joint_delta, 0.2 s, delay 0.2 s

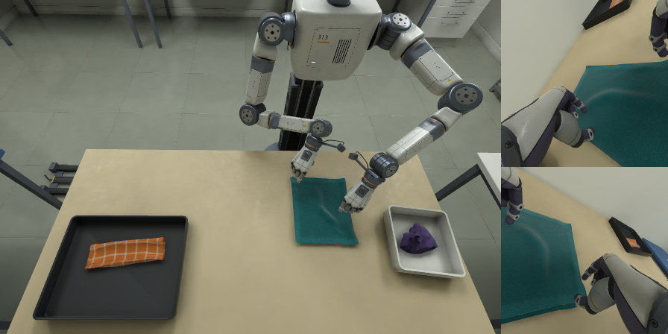R joints 18 13 -53 110 -19 -107 82, 453 -74 63, 6 -1 -100, 81 -58 5, 18, tips 15 24 124, 15 70 125, 6 43 74, -10 41 66, -21 39 60. L joints 76 35 -110 89 55 -26 35, 583 83 61, 2 -5 -100, -75 67 -4, 19, tips 15 -23 124, 15 -70 125, 7 -44 74, -10 -40 66, -22 -40 59. Torso joints 778. Base. Camera 1004 -307 992, -54 1 -84, 0 100 2

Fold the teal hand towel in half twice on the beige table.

R485586491572553593426501t500500500i500500499m499500500r500500499l500500500 L366578635672204297797500t500500500i499500500m500500499r500500500l500500500 B500500500
